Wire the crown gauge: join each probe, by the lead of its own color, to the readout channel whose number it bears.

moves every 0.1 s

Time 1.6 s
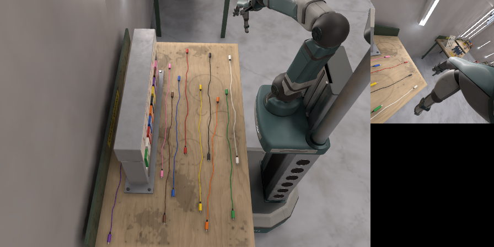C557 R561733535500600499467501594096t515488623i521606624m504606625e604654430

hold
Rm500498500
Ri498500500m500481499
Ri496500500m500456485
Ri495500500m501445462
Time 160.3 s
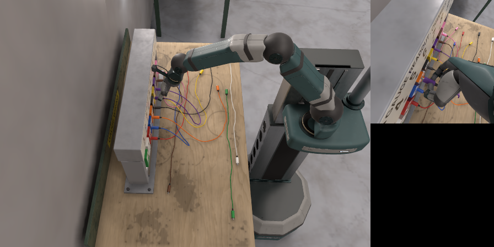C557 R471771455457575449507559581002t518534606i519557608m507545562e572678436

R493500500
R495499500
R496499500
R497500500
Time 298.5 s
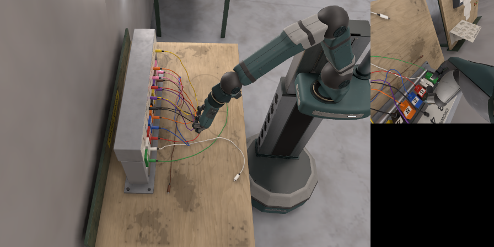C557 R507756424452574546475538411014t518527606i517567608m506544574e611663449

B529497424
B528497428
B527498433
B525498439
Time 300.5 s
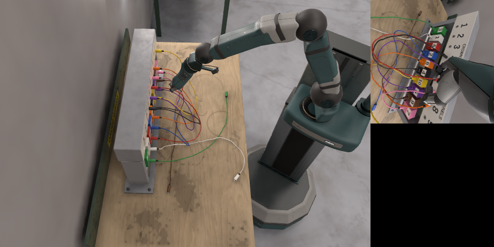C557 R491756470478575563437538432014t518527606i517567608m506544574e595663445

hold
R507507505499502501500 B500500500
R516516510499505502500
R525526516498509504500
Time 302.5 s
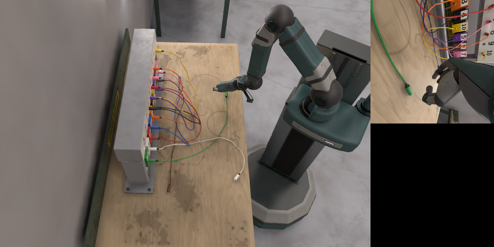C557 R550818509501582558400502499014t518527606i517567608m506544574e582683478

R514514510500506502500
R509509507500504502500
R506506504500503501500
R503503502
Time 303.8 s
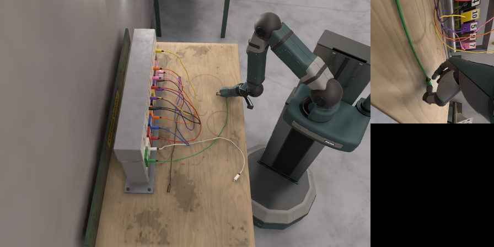C557 R554833511503582557400500505009t518530607i518564608m506544574e576699488

R500506500i500494500
R500503500t500502500i500494500
R501503500500500500500t500502500
Rt500503500i501495500
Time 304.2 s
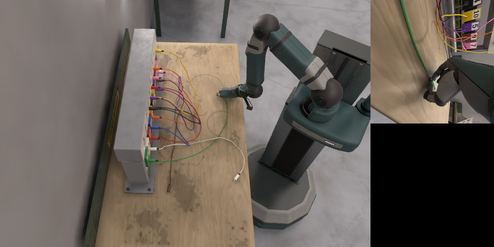C557 R554834512503582557400500505004t517532607i518559608m506544574e575701488

Rt500500499i500499499
R501504499t501502498i501497498m500500498
Rt501504497i501494497m500500497
R501503499t501505498m500500497
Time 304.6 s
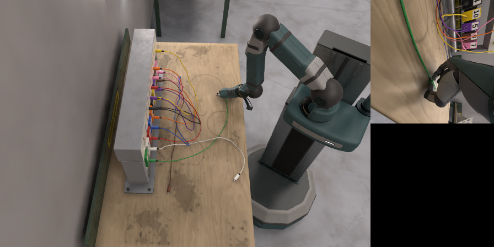C557 R554835512503582557400499505003t517533605i518558607m506544572e575701488

Rm500500497
Rm500500497
R501502500t501506497i501492497m500500497
R501499500t501509495i502489495m500500497
R501495500m500500497
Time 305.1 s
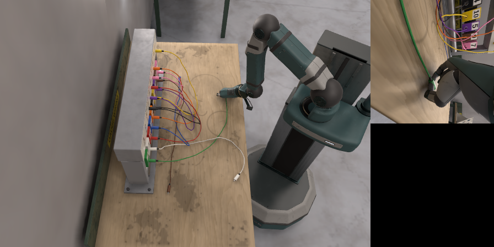C557 R554834512503582557400500505002t518534606i518558608m506544568e575701488

R501489500t501511495i502488494m500500497
R500483498501498499500t501507497i502491496m500500497
R496478492501495497500t500504498i501494497m500500497
R490474486502491495500m500501498
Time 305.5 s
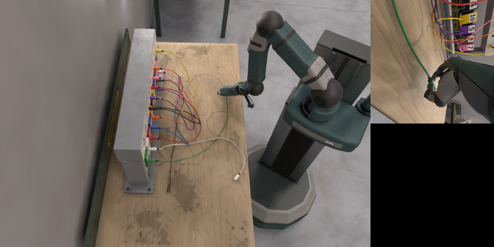C557 R553828510503582558400502502002t518533606i519557608m506544564e578694485

R485472479503487494500
R482471473503485494500
R481472470503484493500
R480474469504483493500t500505498i501494497
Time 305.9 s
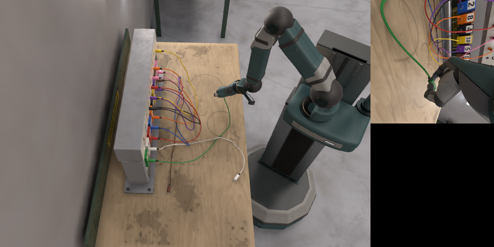C557 R546816500498579561402512481003t518533606i518557608m506545563e581681472

R479476469504483494500t501506497i502493496
R479477468504483494500t500505498i501494497
R479478467503483494500t500506497i501493496
R478478467504483494500t500505498
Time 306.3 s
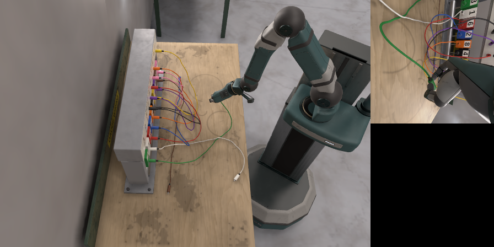C557 R537806487489576564412522459003t518533606i518557608m506545563e586671460

R478478467504483495500t501506497
R478479467504484495500t501507496i502492495
R477479467504484495500t501506497i502493496
R477480467504483495500t501507496i502492495
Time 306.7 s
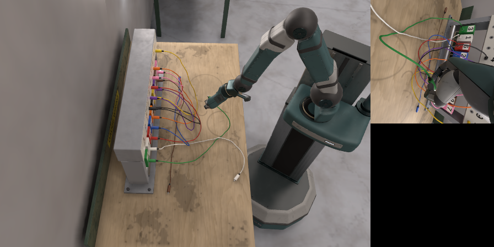C557 R528796474478573565426532440003t518534606i519557608m506545563e591666450

R476480466505483495500t500508496i501491495
R476480465505483495500t500509495i501490494
R475479465505483496500t501511494i502489493
R474480465505483496500
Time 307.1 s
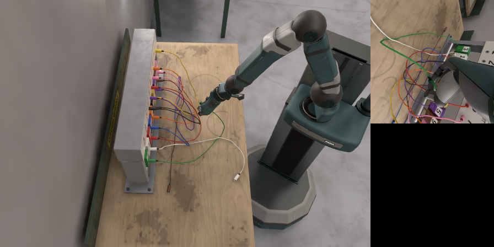C557 R519789462469570564443540428003t518534606i519557608m506545563e595663443

R473480464505483496500t501510495
R471480464505483496500
R469480464505483496500
R467481464506483496500
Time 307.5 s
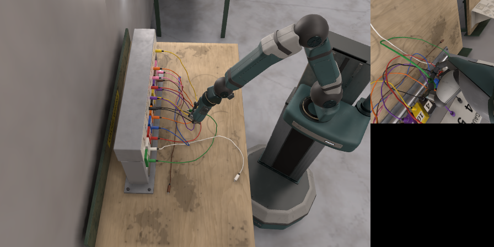C557 R505779446456567560468550420001t517535605i523557608m506545563e594663438

R465482465506484496500
R462484467505485496500
R458486472505487496500
R456488478505488497500
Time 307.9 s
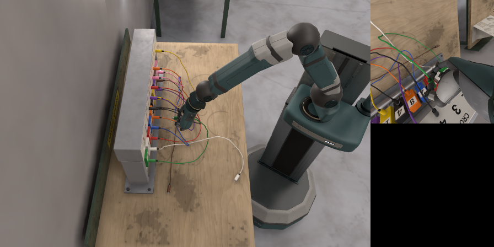C557 R488772432447566554490558419001t517535605i523557608m506545563e587667434

R461493486504491498500
R468497494503494499500
R478499499t503509496i498488493
R485499500
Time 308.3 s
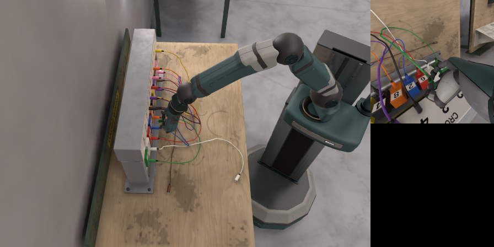C557 R474770429444564552499562422001t518535606i522557608m506545563e578675432

R492499500500500500500t503508497i498489494
Rt502505498i499493496m500501499
Rt501504498i500495497
hold
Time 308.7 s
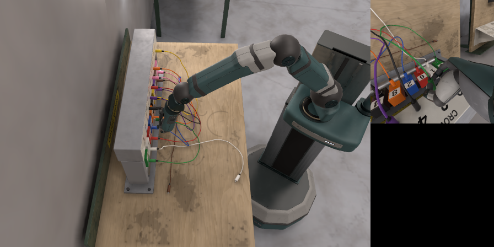C557 R472770429444565552499562422003t520533607i518557608m506545562e576676432

hold
hold
R498501500501500494500
R496501500501500488500
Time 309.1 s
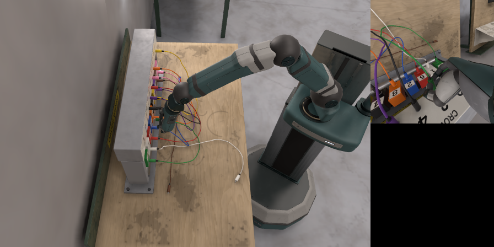C557 R472770429446566552501563422003t520533607i519557608m506546562e575677432

R494501500502500485500
R494501500502500486500
R493500501501501491500t499505498i501494497m500499501
R491500501t499504498i501495497
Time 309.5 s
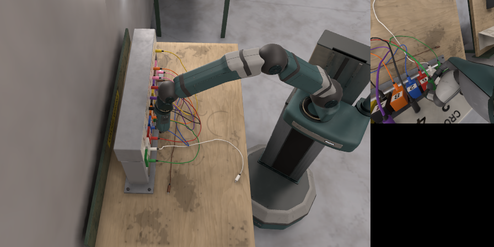C557 R470771429458573554512563423003t520533607i519557608m506546562e568685431

R491500501
R493500500
R495499500
R496500500
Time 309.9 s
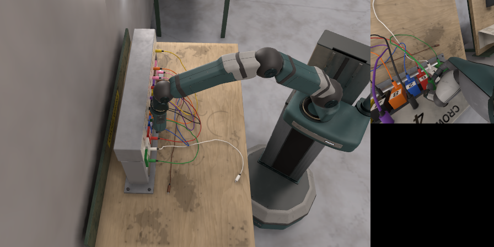C557 R467771429460574554512563423003t519533607i519557608m506545563e565688431

R496500500
R496499500t499505498i501494497
Rt499506497i501493497
Rt499507496i502492496
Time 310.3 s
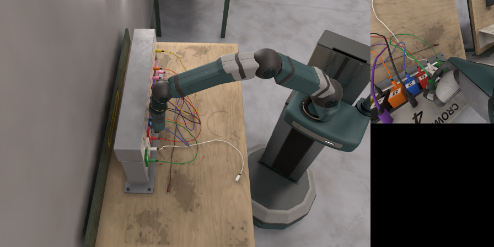C557 R466770429460574554512563423003t520533607i519557607m506545563e565689431

Rt499509496i502491496
Rt499510495i502490495
R499501500t499511494i501489494
hold
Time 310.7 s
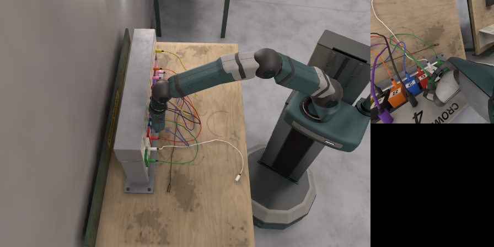C557 R466770429460574554512563423002t520533607i519557608m506545563e565689431

R498500500t499514492i502487492
R496499500t500521487i504481487
R493498500500500499500t501523485i505479485
R492498500t501524485i504478484
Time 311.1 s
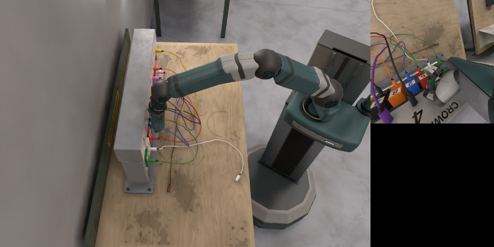C557 R465770429460574554512563423002t520534606i519557608m506545563e564691431

R491498501
R491497501t499523485
R493497501
R493498501
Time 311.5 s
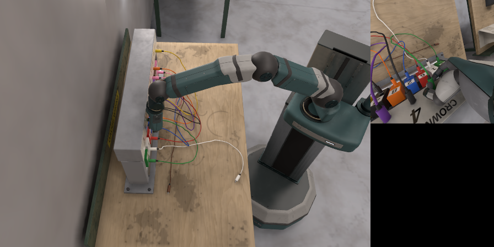C557 R464770429461574554513563423001t522535607i519557608m506545563e562693431

R492498501
hold
R491498500
hold
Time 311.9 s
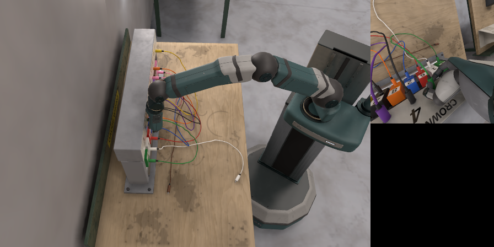C557 R463770429461574554513563424001t522535606i519557608m506545563e562694431

R491497501
hold
hold
R497499500
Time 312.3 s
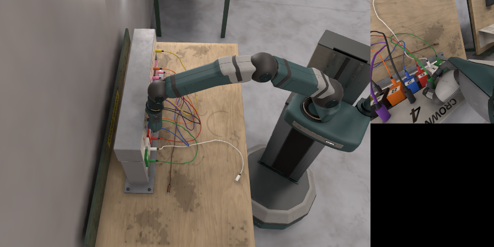C557 R463770429461574554513563424001t523535606i519557608m506545563e562694431

R502500500500500500500
R502500500
R502500500
Rt499520487i505480486m500501499
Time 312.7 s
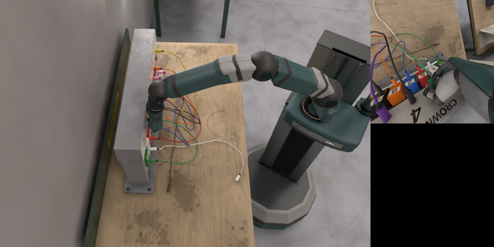C557 R464770429461574554513563424001t521535607i518557609m506545563e563692431

Rt499516490i504483489
Ri504483488
Rt499511494i503488493
R500500500t500504498i501495498
Rt500499500i499501500
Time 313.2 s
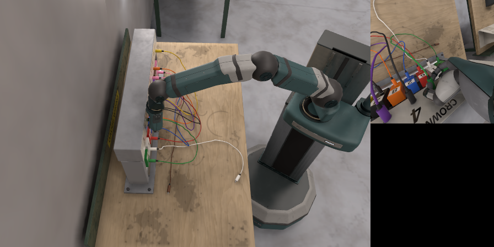C557 R463770429461574554513563423002t522534607i521557609m506546562e563692431

Rt500497500i498503500
Rt500496500i499505500
Rt497491501i498510499m500499505
R501499499i498508499m500498507
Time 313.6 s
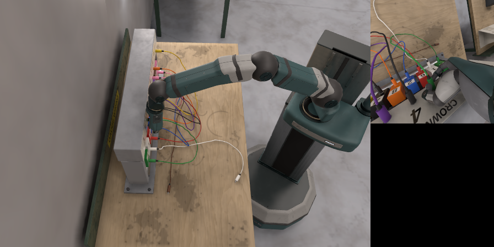C557 R464770429461574554513563424010t521529607i518563609m506545563e563692431

R503495497t497498499i499504499m500500507
R506492494500499500500m500500506
R510487491m500499505
R515482492500500501500t499501500i500499500m500499504
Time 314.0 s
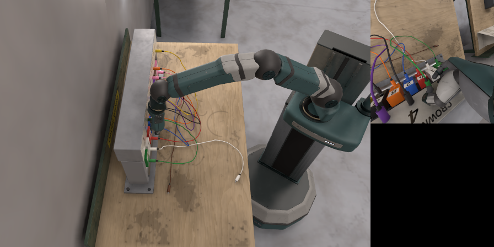C557 R466767427460574554514563424014t518526606i517567608m506544572e565689430

R525479504499504503500
R533480520498509504500i500500499
R535485534497513504500
R532492542497516504500
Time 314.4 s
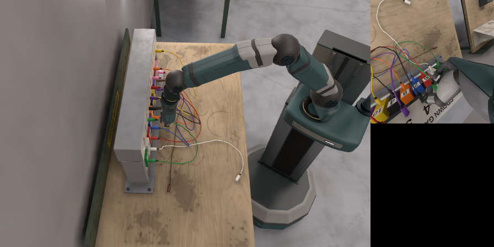C557 R478759434463574556502561421013t517527607i517567607m506543574e578674434

R528498546497517504500i500500501
R526500548497517504500i500500501
R525502550497517505500
R523505550497518505500
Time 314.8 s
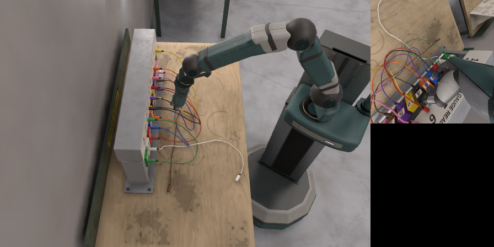C557 R490759454472574561478557421013t517527607i517567608m506544574e588666441

R521507551497518505500
R519508551498518505500
R518510552498518505500
R517511552498518505500
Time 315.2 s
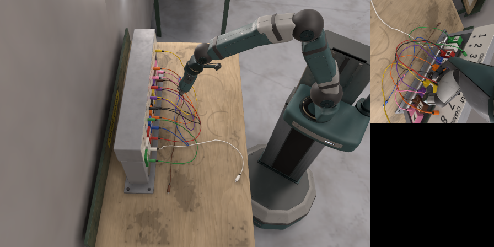C557 R499763475483575565453552428013t517527607i517567608m506544574e593664447

R516512552498518505500
R515513552498518505500
R514514552498518506500
R514516553498518506500
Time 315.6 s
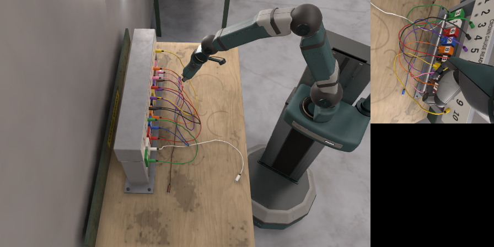C557 R505768496495576565432545442013t517527607i517567608m506544574e594665454

R513518553499518506500
R511519553499517507500
R510520552499517507500
R509521552499516507500
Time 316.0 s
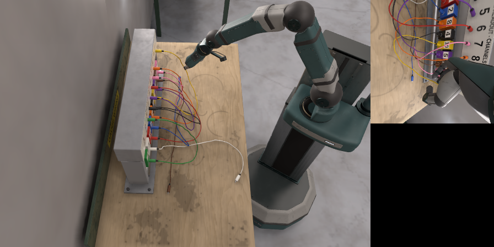C557 R510777518505577563415536461013t517527607i517567608m506544574e591669464

R508523552499515506500
R506524551499515507500
R505526550500515507500
R503528549500514507500
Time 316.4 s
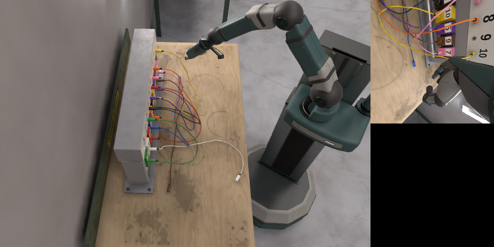C557 R513785536511579560406528479013t517527607i517567608m506544574e587678475

R501530548500513507500
R498532546500512508500
R495534543500511508500
R492537539500510508500
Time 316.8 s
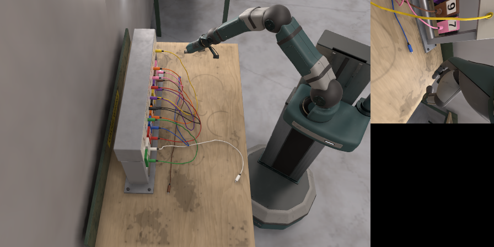C557 R513798556514581557402518497013t517527607i517567608m506544574e582691487

R486542530500508508500
R480544518500506508500
R475539496500502508500
R472531475500499508500
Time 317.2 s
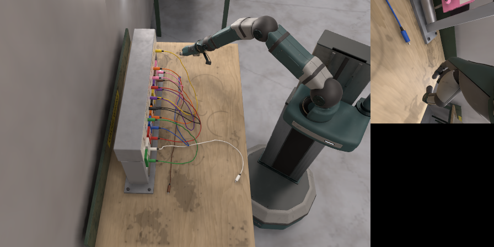C557 R506818566510583555401506509013t517527607i517567608m506544574e576709494

R472521459500496506500
R476513452500494504500
R480508454500493502500
R483505461500494501500
